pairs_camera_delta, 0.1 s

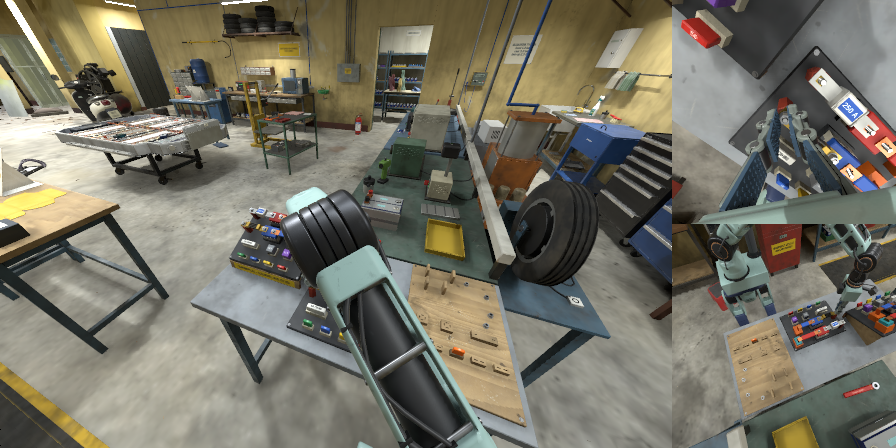R -88 188 769, -1 81 59, 80 -35 49, 13. Base. Camera 690, 0 -81 -59

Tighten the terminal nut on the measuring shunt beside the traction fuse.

position x=+3 y=+0 z=+1 rotation rx=+0.0 ry=+19.3 rz=+13.5 grip=-12 | base forward=+0 left=+0 turn_left=+0.0
